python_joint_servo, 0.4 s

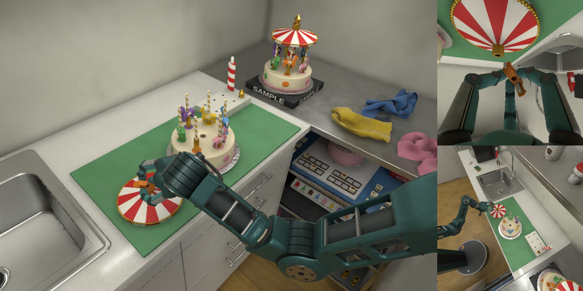R joints -29 30 99 -41 -103 -53, 626 194 122, 75 23 -62, 1 93 36, 16, tips 0 -16 151, 19 11 153, -9 5 152. Torso joints 707. Base. Camera 185 409 654, 52 -54 -66, -71 -71 2
arm.servo_j([-0.504, 0.528, 1.720, -0.716, -1.790, -0.930])
arm.gripper.move(0.016)
arm.move_thumb(0.000, -0.016, 0.151)
arm.move_index(0.019, 0.011, 0.153)
arm.move_middle(-0.009, 0.005, 0.152)
torso.move(0.707)
base.move(0.000, 0.000, 0.000)

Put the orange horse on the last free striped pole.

arm.servo_j([-0.370, 0.529, 1.787, -0.358, -1.861, -0.364])
arm.gripper.move(0.001)
arm.move_thumb(0.000, -0.014, 0.151)
arm.move_index(0.010, 0.006, 0.149)
arm.move_middle(-0.004, 0.002, 0.149)
